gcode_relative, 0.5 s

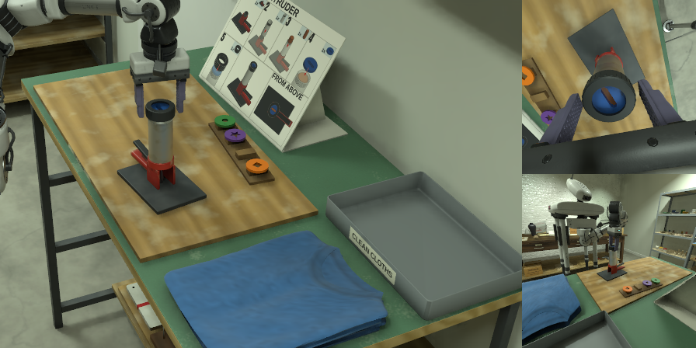R 624 40 205, 0 0 -100, -99 16 0, 71. Base. Camera 16 -1395 1087, 43 72 -55, 88 -48 5

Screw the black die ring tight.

G91 G1 X0.0 Y0.0 Z0.0 A0.0 B0.0 C-6.3 S45.8
